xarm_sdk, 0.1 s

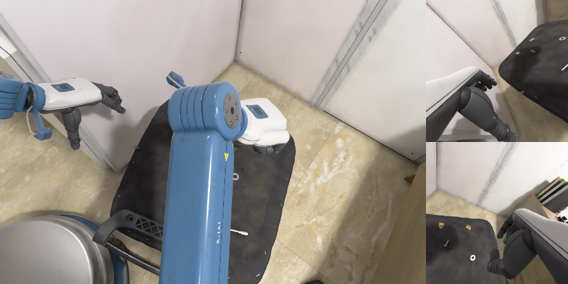R 708 -364 763, 0 0 -100, 94 -34 0, 18, tips 24 39 155, 24 94 157, 9 62 106, -14 57 94, -31 56 85. L 543 26 662, 0 0 -100, -100 0 0, 136, tips 21 16 175, 30 -149 177, 6 -149 178, -18 -150 173, -40 -147 146. Camera 420 -472 1306, 39 28 -88, 61 -79 3
right.set_servo_cartesian([708.2, -363.9, 763.1, -179.9, 0.1, 70.2])
right.set_gripper_position(112)
right.move_thumb(23.7, 38.7, 154.7)
right.move_index(24.0, 94.3, 156.7)
right.move_middle(8.7, 61.5, 105.5)
right.move_ring(-14.0, 57.1, 94.1)
right.move_little(-30.6, 55.5, 84.7)
left.set_servo_cartesian([543.1, 26.5, 662.2, 179.8, 0.1, -90.0])
left.set_gripper_position(850)
left.move_thumb(21.5, 15.6, 175.3)
left.move_index(29.9, -148.6, 176.9)
left.move_middle(5.7, -149.1, 177.9)
left.move_ring(-17.7, -149.8, 172.6)
left.move_little(-39.8, -147.1, 145.8)

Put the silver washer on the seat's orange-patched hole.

right.set_servo_cartesian([708.9, -364.4, 744.3, -179.9, 0.1, 70.2])
right.set_gripper_position(114)
right.move_thumb(23.8, 38.6, 154.7)
right.move_index(23.8, 94.1, 156.7)
right.move_middle(8.7, 62.4, 105.3)
right.move_ring(-14.0, 57.1, 94.3)
right.move_little(-30.3, 55.6, 84.5)
left.set_servo_cartesian([543.5, 25.7, 643.7, 179.9, 0.0, -90.0])
